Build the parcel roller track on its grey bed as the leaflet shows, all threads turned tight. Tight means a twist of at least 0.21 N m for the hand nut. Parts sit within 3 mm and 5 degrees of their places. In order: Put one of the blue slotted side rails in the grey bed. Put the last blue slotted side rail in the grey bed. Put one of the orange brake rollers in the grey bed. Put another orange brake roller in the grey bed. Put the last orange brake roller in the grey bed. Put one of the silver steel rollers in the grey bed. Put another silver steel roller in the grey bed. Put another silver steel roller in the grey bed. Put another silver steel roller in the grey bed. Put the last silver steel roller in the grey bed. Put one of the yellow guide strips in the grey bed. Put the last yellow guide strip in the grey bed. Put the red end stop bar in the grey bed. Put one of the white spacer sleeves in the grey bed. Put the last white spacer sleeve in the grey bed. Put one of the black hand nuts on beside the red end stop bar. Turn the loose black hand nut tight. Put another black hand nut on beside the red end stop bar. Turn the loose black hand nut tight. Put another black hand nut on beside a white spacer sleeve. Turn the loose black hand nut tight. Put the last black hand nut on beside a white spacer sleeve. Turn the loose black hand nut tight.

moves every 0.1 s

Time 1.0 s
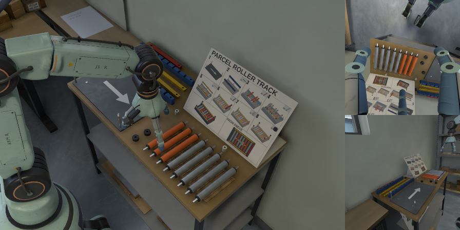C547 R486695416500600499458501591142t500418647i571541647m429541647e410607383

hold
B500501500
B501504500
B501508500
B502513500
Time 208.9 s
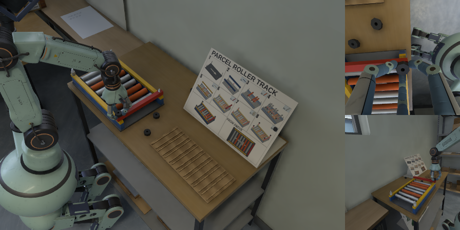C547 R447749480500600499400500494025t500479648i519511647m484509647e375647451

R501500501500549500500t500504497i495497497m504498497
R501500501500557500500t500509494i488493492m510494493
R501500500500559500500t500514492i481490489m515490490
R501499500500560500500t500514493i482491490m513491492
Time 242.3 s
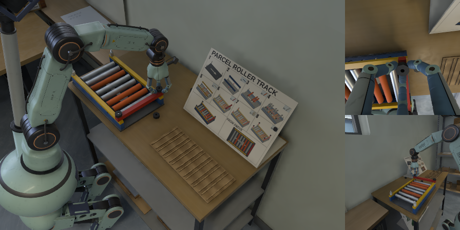C547 R488749514502600500497500400022t500480645i518509646m485509646e416658472

R498501502501559501500
R498501502501555500500i481489490m511487492
R498501502500534500500
R499501502500512501500
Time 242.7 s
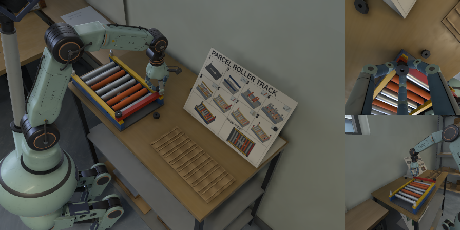C547 R488749515502600499431501428022t500480646i518509646m485509645e417658472

hold
hold
R500500500500500500500
hold
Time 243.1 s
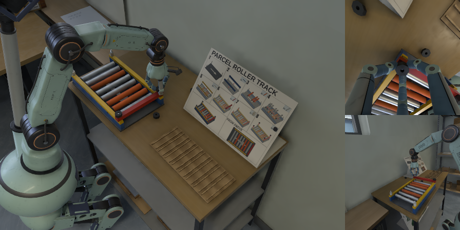C547 R488749515501600499429500429022t500480646i518509646m485509646e417658472

hold
R499500501
R500500500500500500500
hold
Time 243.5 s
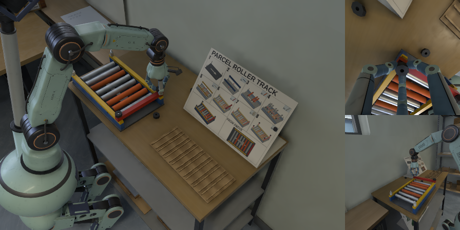C547 R488749514501600499429500430022t500480646i517509646m484508646e417658472

Ri483490491
hold
R499500501500499500500t500511495i488493494m509491495
R499500501500497500500t500503499i496498499m503497499
R498501502500490500500t500499500i501500500m499501500
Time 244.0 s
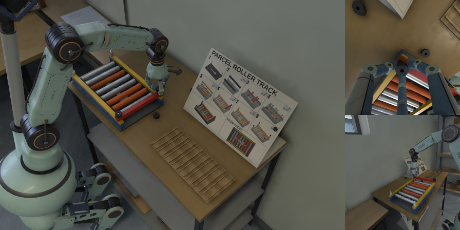C547 R488749514501600499430500428023t500479646i518510646m484509646e417658472

R498501502500469500500t500497500i503501500m497502500
R499501500500450500500t500495500i505503500m494504500
R500501499501442500500t500494500i505502499m493504500
R501500499501440500500t500497500i504502499
